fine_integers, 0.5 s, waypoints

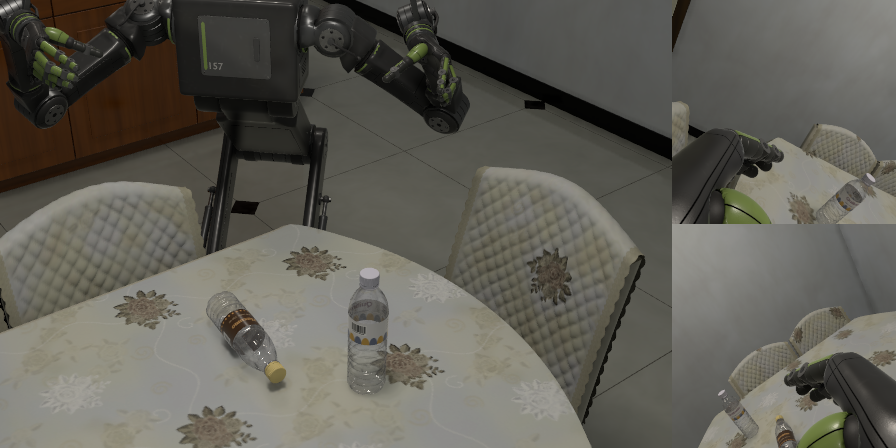R 523 -169 413, 3 93 -35, 99 1 12, 96, tips 15 -12 123, 21 106 124, 4 106 125, -13 107 122, -28 104 102. L 367 424 343, 85 -38 -35, -41 -91 0, 96, tips 15 12 123, 21 -106 124, 4 -106 125, -13 -107 122, -28 -104 102. Camera 2057 517 1079, -84 -12 -53, -15 99 1
52333,-16940,41337,-14211,-15645,-11167,9600,1493,-1201,12307,2112,10563,12425,394,10631,12533,-1255,10666,12163,-2815,10435,10224,36736,42405,34340,23542,-5031,16245,9600,1502,1195,12310,2112,-10563,12425,398,-10616,12531,-1257,-10692,12154,-2815,-10440,10220

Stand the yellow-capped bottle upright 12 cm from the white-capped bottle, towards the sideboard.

52364,-16965,42915,-14203,-15643,-11185,9600,1492,-1200,12307,2112,10562,12425,393,10631,12533,-1256,10666,12164,-2815,10434,10224,36715,42436,35936,23541,-5039,16258,9600,1501,1195,12310,2112,-10563,12425,398,-10616,12531,-1257,-10691,12154,-2815,-10440,10220
